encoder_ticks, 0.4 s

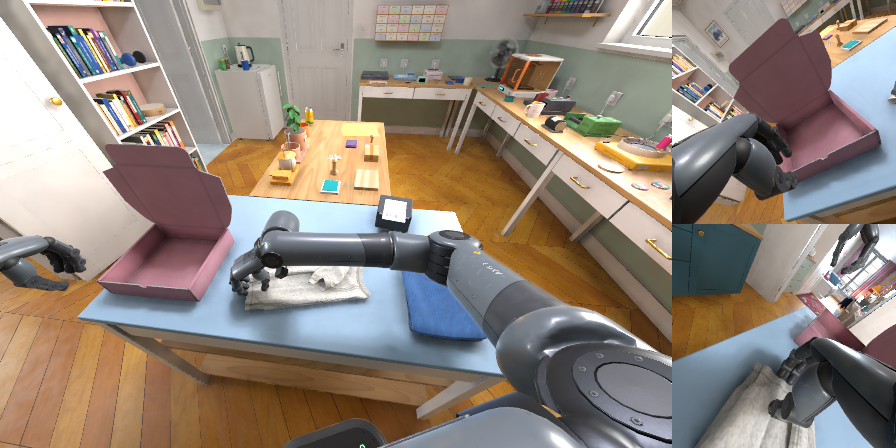R joints 57 30 -67 98 71 -54 -11, 506 115 31, 0 1 -100, 12 99 1, 33, tips 17 22 124, 26 71 124, 6 72 125, -15 72 121. L joints -1 55 22 119 64 -79 3, 517 442 194, 10 -3 -99, -98 19 -10, 21, tips 17 -28 124, 25 -65 124, 6 -65 125, -14 -66 121. Torso joints 578. Base. Head -14 43. Camera 131 -20 578, 71 -18 -68, -25 -97 0
2701,2388,1286,3163,2851,1439,1926,33,17,22,124,26,71,124,6,72,125,-15,72,121,2034,2675,2304,3400,2772,1144,2079,21,17,-28,124,25,-65,124,6,-65,125,-14,-66,121,578,0,0,2048,1885,2537

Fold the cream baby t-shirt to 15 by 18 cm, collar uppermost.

2692,2381,1278,3150,2843,1451,1917,33,17,22,124,26,71,124,6,72,125,-15,72,121,2034,2675,2303,3399,2772,1144,2079,21,17,-27,124,25,-66,124,6,-65,125,-14,-66,121,578,0,0,2048,1887,2536
